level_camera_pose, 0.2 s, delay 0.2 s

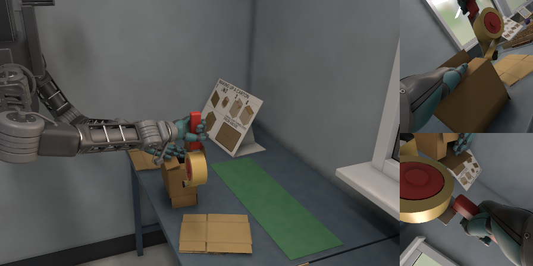R 47 493 1094, 100 7 -2, 2 7 100, 0, tips 34 75 98, 19 39 78, 6 36 69, -9 29 71. L -136 727 1293, 39 92 -6, -91 39 11, 29, tips 56 -104 75, 25 -142 99, 6 -154 101, -17 -145 97. Base. Camera 1652, 0 41 91, 100 -1 0
R512623523600507498502507600000t500500500i500500500m500500500r500500500 L466682573539592494409539511029t500500500i500500500m500500500r500500500 B500500500

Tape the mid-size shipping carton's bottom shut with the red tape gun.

R512624523600508498502507600000t494516482i499498493m500503498r500498498 L466683573537593495408538511028i503501499m497500501
